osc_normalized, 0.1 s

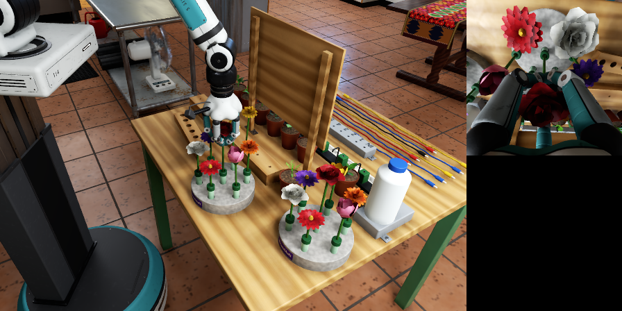R 579 -15 1004, 1 0 -100, 25 97 0, 1, tips 0 -10 145, 8 -3 146, 5 6 144, -5 6 145, -9 -3 144. Base. Camera 669 -820 1578, -6 79 -61, 100 8 1

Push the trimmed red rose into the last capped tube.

[0.000, 0.000, 0.000, 0.000, 0.000, 0.000, 0.98, 0.000, -0.040, 0.019, 0.065, -0.018, 0.035, 0.049, 0.046, 0.038, -0.045, 0.058, 0.039, -0.044, -0.022, 0.024, 0.000, 0.000, 0.000]
